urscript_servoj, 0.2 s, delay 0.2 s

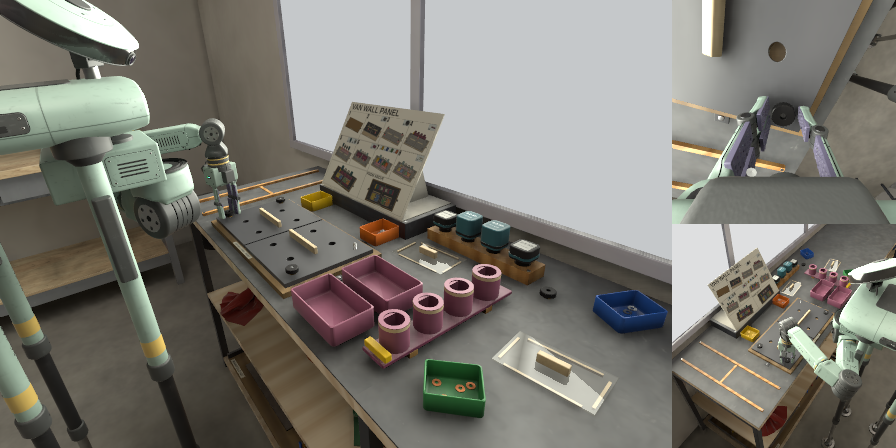R joints -119 101 70 140 68 94 -131, 425 212 53, 0 0 -100, -95 -30 0, 37. Torso joints 581. Base. Camera 94 -961 514, 48 77 -42, 83 -55 -7
servoj([-2.0817, 1.7639, 1.2248, 2.4373, 1.1836, 1.6419, -2.2786])
rq_move(177)
set_torso([0.581])
set_base([0.000, 0.000, 0.0000])

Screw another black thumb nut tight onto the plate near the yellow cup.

servoj([-2.0812, 1.7630, 1.2247, 2.4373, 1.1840, 1.6429, -2.2729])
rq_move(206)
